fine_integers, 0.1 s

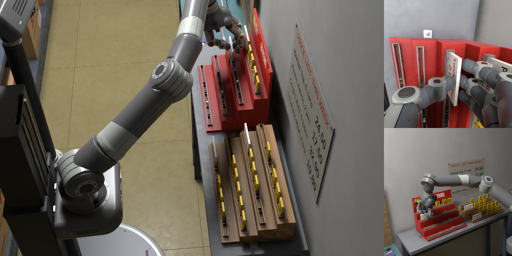R 581 488 148, 34 -2 -94, 94 -4 34, 1, tips 0 -1 170, 30 31 178, 0 23 181, -30 31 178. Camera 291 -1091 1448, 7 68 -73, 99 -12 -2
58120,48804,14776,20666,19898,3457,111,0,-95,17046,3034,3070,17797,0,2346,18057,-3034,3069,17802

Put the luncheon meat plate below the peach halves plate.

58117,48802,14812,20666,19897,3461,1570,0,-1295,17646,3034,3086,17798,0,2746,18057,-3034,3090,17805
